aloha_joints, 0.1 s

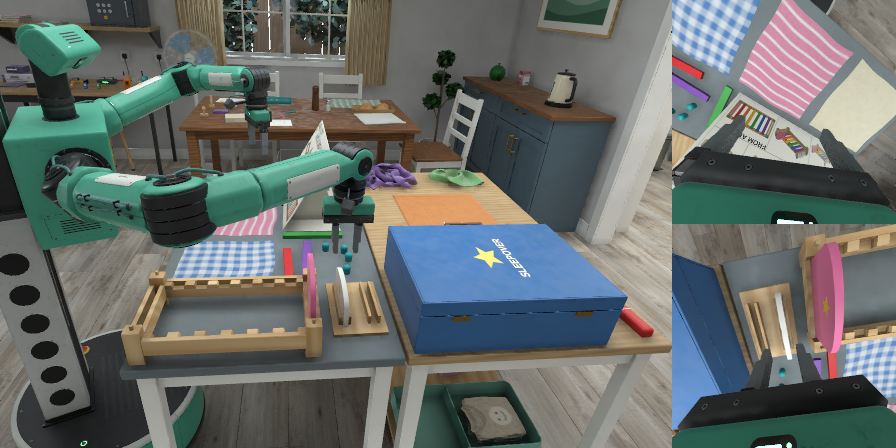R joints 122 67 -120 86 -78 91 -52, 586 -528 181, -1 -1 -100, -93 37 1, 36. L joints 108 23 -90 92 -73 97 -110, 576 48 253, 0 0 -100, 0 100 0, 110. Torso joints 519. Base. Camera 150 -1256 688, 43 77 -47, 88 -47 4
[1.885, 0.400, -1.566, 1.605, -1.279, 1.687, -1.920, 1.00, 2.132, 1.164, -2.095, 1.505, -1.368, 1.595, -0.910, 0.32, 0.519, 0.000, 0.000, 0.000]

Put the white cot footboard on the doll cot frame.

[1.884, 0.401, -1.565, 1.605, -1.278, 1.687, -1.920, 1.00, 2.055, 1.182, -2.102, 1.531, -1.401, 1.507, -0.900, 0.32, 0.519, 0.000, 0.000, 0.000]
